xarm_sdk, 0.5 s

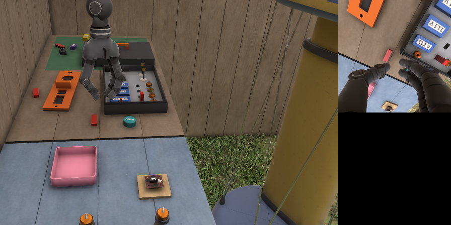R 700 -276 901, 5 14 -99, -100 -3 -5, 21, tips 0 -22 177, 15 21 178, -15 21 179. Base. Camera 1038 614 1412, -48 -71 -52, -85 52 7
arm.set_servo_cartesian([700.2, -275.9, 900.5, -177.0, 7.7, -87.8])
arm.set_gripper_position(116)
arm.move_thumb(0.0, -22.2, 176.8)
arm.move_index(15.2, 20.8, 178.1)
arm.move_middle(-15.2, 21.5, 178.5)
base.move(0.0, 0.0, 0.0)

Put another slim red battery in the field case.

arm.set_servo_cartesian([733.3, -270.4, 857.3, -180.5, 0.1, -110.8])
arm.move_thumb(0.0, -22.7, 176.8)
arm.move_index(15.2, 20.9, 178.0)
arm.move_middle(-15.2, 21.6, 178.6)
